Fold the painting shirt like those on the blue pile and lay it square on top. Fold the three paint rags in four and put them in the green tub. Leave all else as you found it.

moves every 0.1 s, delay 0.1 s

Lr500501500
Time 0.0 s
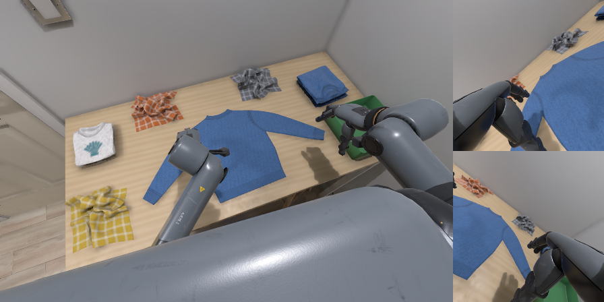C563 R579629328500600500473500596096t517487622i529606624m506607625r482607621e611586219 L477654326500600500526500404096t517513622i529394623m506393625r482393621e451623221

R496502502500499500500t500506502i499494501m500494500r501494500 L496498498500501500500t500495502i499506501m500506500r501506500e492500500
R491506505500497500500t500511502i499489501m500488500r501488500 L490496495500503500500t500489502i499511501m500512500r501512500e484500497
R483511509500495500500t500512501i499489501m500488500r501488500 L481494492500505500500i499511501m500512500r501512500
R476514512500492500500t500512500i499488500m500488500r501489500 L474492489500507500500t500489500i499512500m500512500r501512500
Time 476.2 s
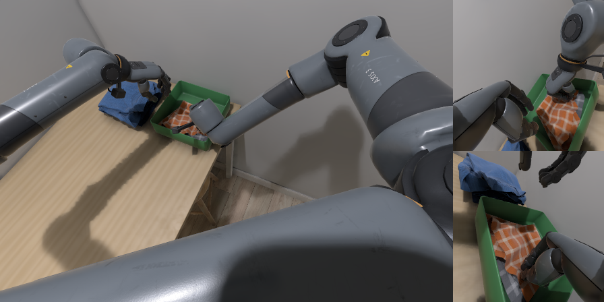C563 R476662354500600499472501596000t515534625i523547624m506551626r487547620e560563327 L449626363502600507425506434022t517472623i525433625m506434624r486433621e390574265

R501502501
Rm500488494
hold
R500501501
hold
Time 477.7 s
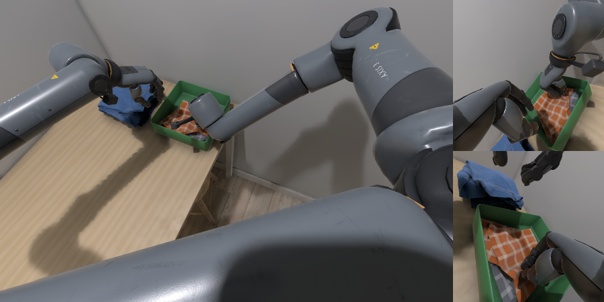C563 R477655355500600499471501596000t514537624i523547624m506551626r487547620e562558328 L444623354502600504432504427022t517472623i525433625m506434624r486433621e383570255

R499480503e501484502 L487496475497492501500
R499480503501499500500e504485501 L487497474497493500500
R499480503500497500500e506487500 L487497474498493500500
R499480503501497500500e506488500 L488499474499493500500
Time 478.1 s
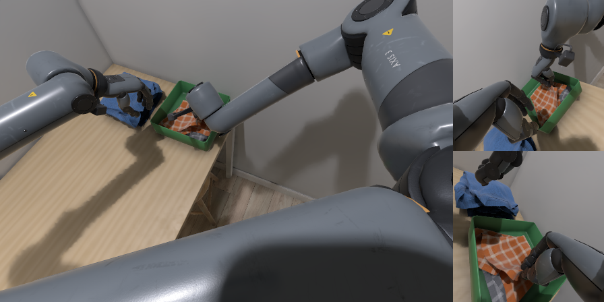C563 R476647356500600500470500595000t514537624i523547624m506551626r487547620e564552328 L438622342501600501441501419022t517472623i525433625m506434624r486433621e379566244

R499480503501497500500e505487500 L488500474499493500500
R498481503501497501500e504487500 L488501474499493500500
R497480504501497501500 L488500474500493500500
R498481503501497500500 L490501472500493500500
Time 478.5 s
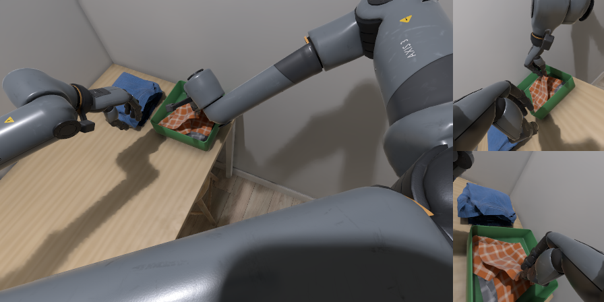C563 R476638358499600502465498594000t513537624i523547624m506551626r487547620e566547328 L433621331501600500450501413022t517472623i525433625m506434624r486433621e375560232

R497481503501497500500 L490501471499493500500
R497480504501497501500 L490501472499493500500
R497481504501497501500 L491502473499493500500
R498482504501498500500 L492502475500493500500
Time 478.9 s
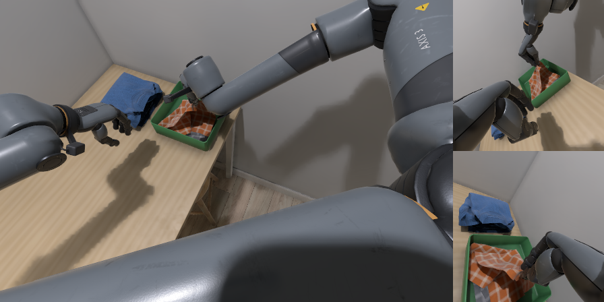C563 R474630360498600503461496592000t513537624i523547624m506551626r487547620e568542328 L429622319501600500460500408022t517472623i525433625m506434624r486433621e374551220

R498484503501498500500 L493502477500494500500
R498488502500498500500e500490499 L495502482500496500500
R498491502e501491499 L496502488499497500500
R499495502500499500500e500496500 L498501494
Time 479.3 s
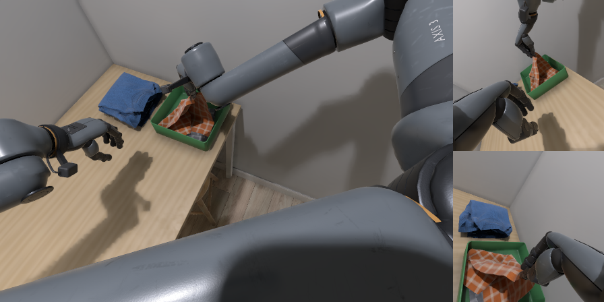C563 R473623361498600504458495591000t513537624i523547624m506551626r487547620e568538327 L426622310501600501467501406022t517472623i525433625m506434624r486433621e375543214

Re501499500
hold
hold
hold
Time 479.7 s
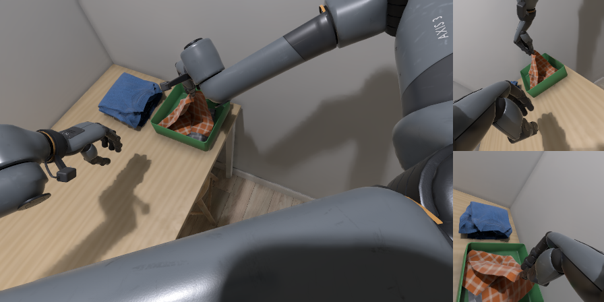C563 R473623361498600504457495590000t513537624i523547624m506551626r487547620e568538327 L426623309501600500468500405022t517472623i525433625m506434624r486433621e376542213

hold
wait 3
R499495500501499500500
R498490500501498501500
R497483500501497501500 L500499499
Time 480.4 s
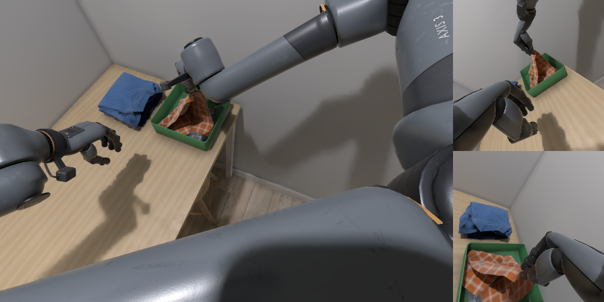C563 R473622361498600505456494590000t513537624i523547624m506551626r487547620e569537327 L426623309501600500468500405022t517472623i525433625m506434624r486433621e376542213

R497479500501496501500
R497474500502495501500e505484496
R497471500502494501500e506482495
R496470499502494501500e506484495
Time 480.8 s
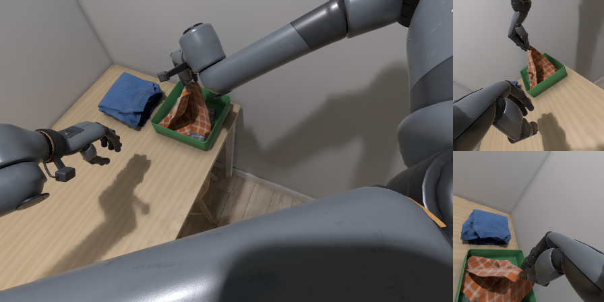C563 R472614361496600507452492587000t513537624i523547624m506551626r487547620e570533326 L426623309501600500468500405022t517472623i525433625m506434624r486433621e376542213

R496470500502494502500e508484494
R497470499502494502500
R497469499502494501500
R497469499502494501500
